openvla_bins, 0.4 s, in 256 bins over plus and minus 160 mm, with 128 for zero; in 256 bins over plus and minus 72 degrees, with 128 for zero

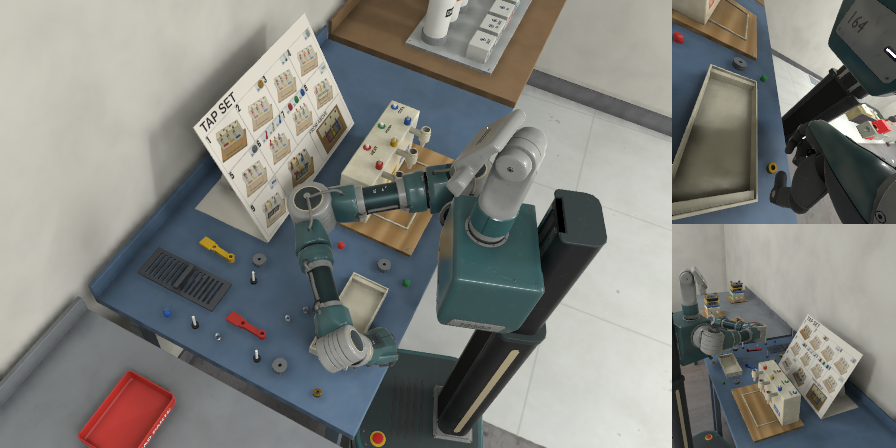R 75 291 1292, -7 58 81, 84 -41 36, 16, tips 17 26 107, 17 69 108, 6 44 74, -10 40 66, -21 39 59. Base. Camera 2042, 7 -59 -80

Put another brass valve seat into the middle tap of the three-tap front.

129 128 128 128 128 128 42 128 128 128 128 128 128 128 128 128 128 128 128 128 128 128 128 128 128
